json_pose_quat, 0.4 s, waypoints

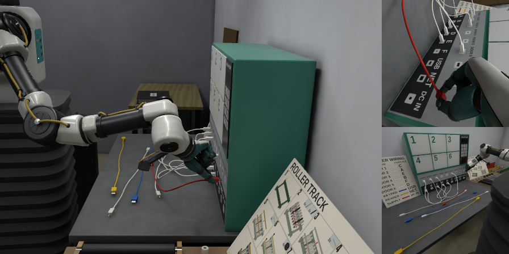R 589 -408 960, 65 -6 -75, 10 99 0, 1, tips 15 36 124, 17 59 126, 7 45 63, -10 43 56, -22 41 51. Base. Camera 388 -1342 1386, 14 95 -28, 99 -14 2
{"arm": {"position": [0.589, -0.408, 0.960], "rotation": [0.350, 0.049, 0.935, -0.016], "gripper": 0.001, "thumb": [0.015, 0.036, 0.124], "index": [0.017, 0.059, 0.126], "middle": [0.007, 0.045, 0.063], "ring": [-0.010, 0.043, 0.056], "little": [-0.022, 0.041, 0.051]}, "base": [0.000, 0.000, 0.000]}

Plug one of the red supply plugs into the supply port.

{"arm": {"position": [0.587, -0.409, 0.960], "rotation": [0.350, 0.051, 0.935, -0.020], "gripper": 0.000, "thumb": [0.017, 0.045, 0.121], "index": [0.017, 0.048, 0.123], "middle": [0.007, 0.046, 0.063], "ring": [-0.010, 0.042, 0.056], "little": [-0.021, 0.041, 0.051]}}
